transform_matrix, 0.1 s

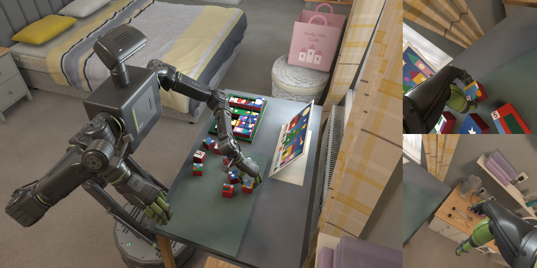R 352 -410 1176, 0 0 -100, 100 0 0, 96, tips 15 -12 123, 21 106 124, 4 106 125, -13 107 122, -28 104 102. L 541 45 816, 0 1 -100, -100 -8 0, 41, tips 15 -18 124, 24 -74 125, 7 -74 125, -10 -41 64, -21 -39 58. Base. Camera 691 -802 1909, -29 67 -68, 93 36 -4
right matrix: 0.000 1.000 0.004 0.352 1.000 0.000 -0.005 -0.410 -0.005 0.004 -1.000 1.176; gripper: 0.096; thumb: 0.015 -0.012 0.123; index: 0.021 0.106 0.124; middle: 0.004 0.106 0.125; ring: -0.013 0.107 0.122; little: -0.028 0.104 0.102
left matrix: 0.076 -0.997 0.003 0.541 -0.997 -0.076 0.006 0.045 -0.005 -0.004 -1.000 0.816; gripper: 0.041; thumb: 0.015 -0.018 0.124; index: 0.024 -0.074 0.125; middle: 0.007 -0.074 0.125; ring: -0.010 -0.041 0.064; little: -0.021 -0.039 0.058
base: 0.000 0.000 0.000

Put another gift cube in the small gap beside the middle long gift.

left matrix: 0.076 -0.997 0.004 0.541 -0.997 -0.076 0.006 0.045 -0.005 -0.004 -1.000 0.841; gripper: 0.026; thumb: 0.016 -0.033 0.122; index: 0.023 -0.065 0.124; middle: 0.007 -0.066 0.123; ring: -0.010 -0.041 0.061; little: -0.020 -0.040 0.055
